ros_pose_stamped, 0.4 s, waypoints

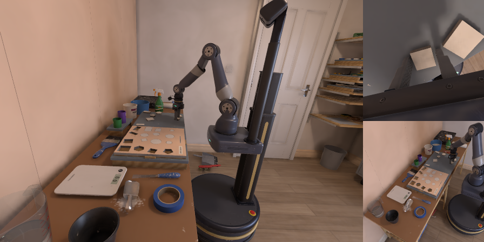R 394 -185 68, 0 0 -100, -36 -93 0, 45. Base. Camera 414 1051 484, -4 -94 -34, -100 2 7
pose: {position: {x: 0.3936, y: -0.1845, z: 0.0683}, orientation: {x: 0.983, y: -0.182, z: 0.000, w: 0.001}}
gripper: {position: 0.0451}
base: {forward: 0.0000, left: 0.0000, turn_left: 0.000}

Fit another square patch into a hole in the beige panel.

pose: {position: {x: 0.3932, y: -0.1846, z: 0.0689}, orientation: {x: 0.984, y: -0.176, z: 0.002, w: 0.000}}
gripper: {position: 0.0291}
base: {forward: 0.0000, left: -0.0001, turn_left: 0.000}
